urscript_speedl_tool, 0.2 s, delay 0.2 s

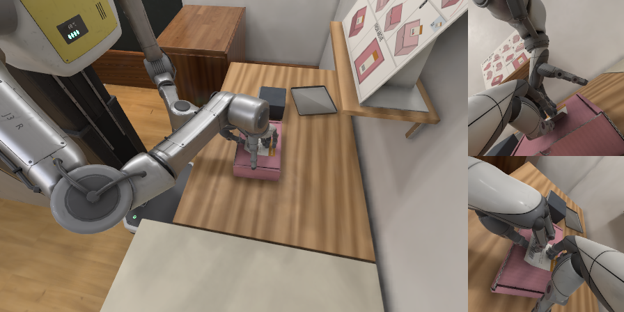R 67 566 414, 2 97 -26, 47 22 86, 104, tips 9 -10 133, 25 116 134, 12 108 135, -12 113 131. L 28 566 473, 64 77 -7, -76 64 9, 9, tips 16 -38 134, 25 -63 135, 7 -64 135, -11 -60 131. Base. Camera 1478, -2 81 58, 100 3 0

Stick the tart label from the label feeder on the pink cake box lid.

speedl(in_tool([0.021, -0.017, -0.029, 0.00, 0.02, 0.08]), a=5) # right
rq_move(0) # right
set_thumb([0.000, 0.000, 0.000]) # right
set_index([0.001, -0.013, 0.007]) # right
set_middle([-0.009, 0.010, 0.000]) # right
set_ring([0.000, 0.000, 0.000]) # right
speedl(in_tool([0.000, -0.010, 0.013, 0.50, 0.03, 0.05]), a=5) # left
rq_move(239) # left
set_thumb([0.000, 0.000, 0.000]) # left
set_index([0.000, 0.000, 0.000]) # left
set_middle([0.000, 0.000, 0.000]) # left
set_ring([0.000, 0.000, 0.000]) # left
set_base([0.000, 0.000, 0.00])
